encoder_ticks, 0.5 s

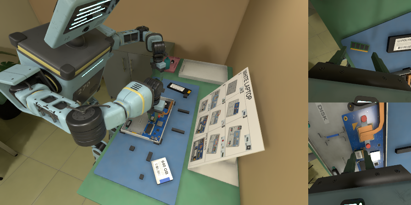R joints 124 16 -100 93 -85 81 -14, 495 -28 39, 0 0 -100, 100 1 0, 25. L joints 101 72 -71 127 87 -94 111, 400 327 51, 0 0 -100, 83 -55 0, 76. Torso joints 386. Base. Camera 666 -494 646, -24 67 -71, 94 34 1
3456,2234,912,3111,1078,2972,1884,25,3195,2864,1236,3493,3034,974,3307,76,386,0,0,2048

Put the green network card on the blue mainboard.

3449,2233,907,3110,1071,2966,1885,16,3195,2863,1236,3492,3034,974,3307,76,386,0,0,2048
